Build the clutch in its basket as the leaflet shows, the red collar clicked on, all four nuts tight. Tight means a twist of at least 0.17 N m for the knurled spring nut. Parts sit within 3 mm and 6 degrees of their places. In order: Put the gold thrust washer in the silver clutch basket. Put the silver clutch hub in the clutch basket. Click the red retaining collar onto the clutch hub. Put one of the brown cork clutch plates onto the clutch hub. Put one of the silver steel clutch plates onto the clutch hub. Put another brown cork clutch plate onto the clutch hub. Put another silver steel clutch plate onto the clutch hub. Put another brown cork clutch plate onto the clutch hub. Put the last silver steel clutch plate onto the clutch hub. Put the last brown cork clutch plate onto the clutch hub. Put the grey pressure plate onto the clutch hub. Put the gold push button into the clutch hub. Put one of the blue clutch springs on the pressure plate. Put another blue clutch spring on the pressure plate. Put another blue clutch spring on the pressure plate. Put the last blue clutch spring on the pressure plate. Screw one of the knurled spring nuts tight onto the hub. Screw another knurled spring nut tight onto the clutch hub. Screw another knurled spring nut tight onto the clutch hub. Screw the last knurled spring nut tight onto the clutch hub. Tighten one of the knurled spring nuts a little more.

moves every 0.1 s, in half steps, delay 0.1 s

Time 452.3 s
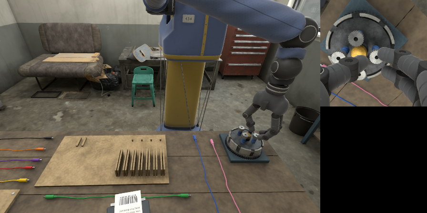C535 R598613372500600500566500425019t500479676i515517677m485524678e500488400

R504514501500448500500
R504518501500466500500m500499500
R501512502498482501500
hold
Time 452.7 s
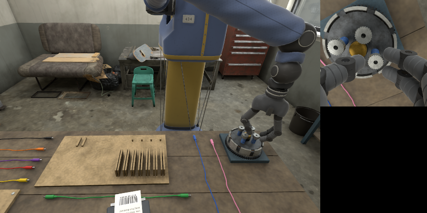C535 R599617372499600501588501453025t500476676i515523678m485524678e503486401

Rt500498501
Rt500497501
Rt500502501i500497500m500496500
Rt500504500i500496500m500495500
R498502499t500504500i500496500m500495500
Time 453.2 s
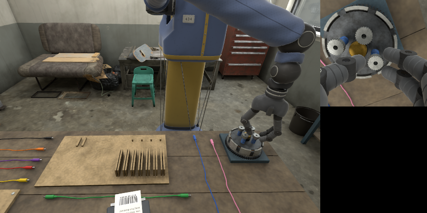C535 R599617372499600500589500454023t500477676i515522678m485522678e504486401

Rt500505500i500496500m500495500
Ri500496500m500495500
R501498502t500499500i500499500m500495500
Rt500498500i500501500m500495500
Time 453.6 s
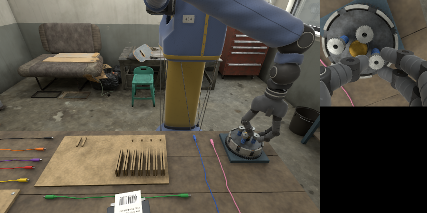C535 R598617372500600500589500454013t500482676i515519678m485516678e503486401

Rt500505499i500496499m500496499
Rt500515495i500488496m500490496
Rt500524489i500481492m500483492
Rt500519491i500484494m500485493
Rt500518492m500486494
R502496501500502500500
R502496501500510500500
